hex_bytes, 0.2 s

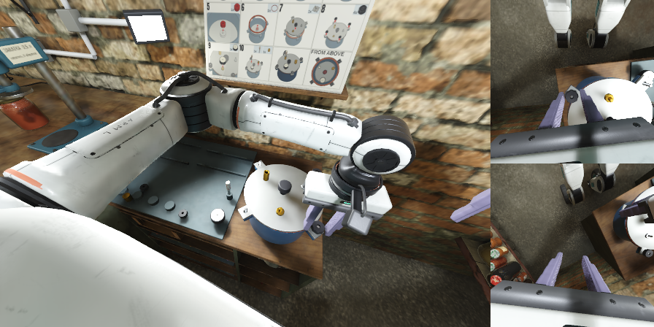R 412 280 115, 0 100 0, -57 0 82, 50. L 178 397 167, 1 100 0, -96 1 28, 40. Base. Head 25 46. Camera 567, 0 72 69, 100 0 0

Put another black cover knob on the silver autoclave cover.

8008008008008008009C77FA8047EE800800800AF1800800800800800
